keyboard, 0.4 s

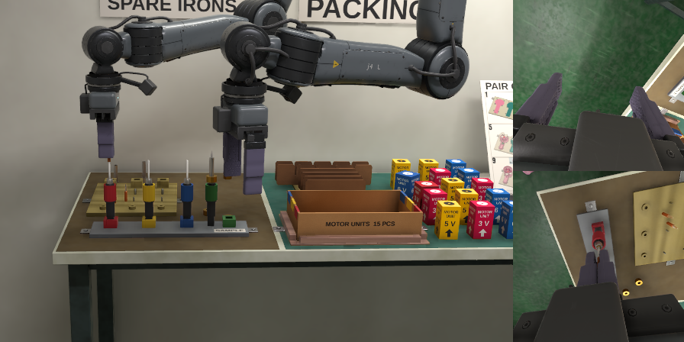R -289 359 1401, 0 100 0, -10 0 99, 5. L -14 322 1113, 0 100 0, -33 0 94, 94. Base. Camera 528, 1 27 96, 100 -3 0

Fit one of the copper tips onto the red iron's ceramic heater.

R> f16
